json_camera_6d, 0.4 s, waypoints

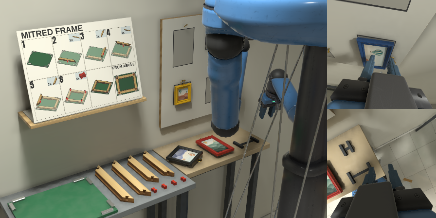R 473 25 1999, -7 72 69, 95 -16 26, 36. L 243 -317 1839, -19 -34 92, 4 -94 -34, 36. Camera 946, 1 -92 -40
{"right": {"position": [0.473, 0.025, 1.999], "rotation": [-0.298, -0.679, 0.671, 0.952, -0.160, 0.261], "gripper": 0.036}, "left": {"position": [0.243, -0.317, 1.839], "rotation": [-0.980, 0.027, -0.195, 0.041, -0.941, -0.335], "gripper": 0.036}}

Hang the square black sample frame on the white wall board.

{"right": {"position": [0.370, 0.053, 1.950], "rotation": [-0.502, -0.645, 0.576, 0.847, -0.232, 0.479], "gripper": 0.036}, "left": {"position": [0.189, -0.193, 1.798], "rotation": [-0.967, -0.237, -0.095, 0.233, -0.971, 0.045], "gripper": 0.036}}
